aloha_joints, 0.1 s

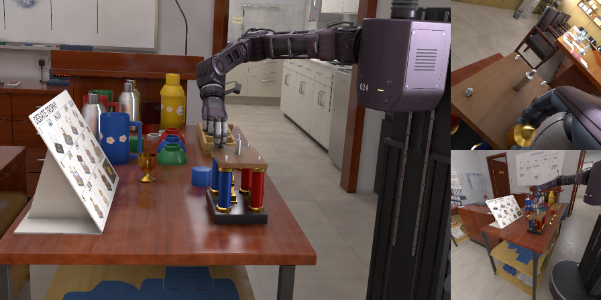R joints 83 64 -98 104 110 -49 -48, 451 -194 928, 0 -1 -100, 25 97 -1, 18, tips 11 24 104, 20 55 105, 5 54 104, -8 34 52, -17 33 48. Torso joints 683. Base. Camera 1051 1065 1245, -43 -87 -23, -90 43 5
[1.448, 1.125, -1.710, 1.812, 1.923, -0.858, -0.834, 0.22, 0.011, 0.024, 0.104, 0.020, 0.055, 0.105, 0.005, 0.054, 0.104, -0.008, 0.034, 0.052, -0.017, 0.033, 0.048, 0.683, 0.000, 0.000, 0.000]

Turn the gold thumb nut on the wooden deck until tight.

[1.534, 1.187, -1.837, 1.987, 1.531, -0.672, -0.167, 0.03, 0.015, 0.043, 0.098, 0.019, 0.047, 0.103, 0.005, 0.047, 0.102, -0.008, 0.034, 0.051, -0.017, 0.033, 0.046, 0.683, 0.000, 0.000, 0.000]
